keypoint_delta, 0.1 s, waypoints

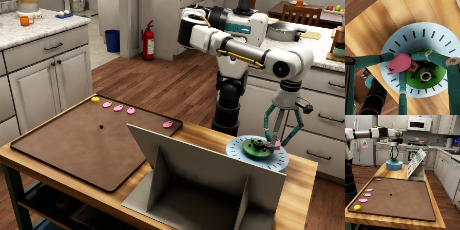R 375 608 894, 0 100 0, -100 0 0, 39, tips 0 -26 199, 22 13 199, -22 14 199. Base. Camera 728, 3 50 87, 100 -5 0

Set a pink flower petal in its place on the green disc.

R498490515504501499495501501t500498501i501500500m499500500 B500500500
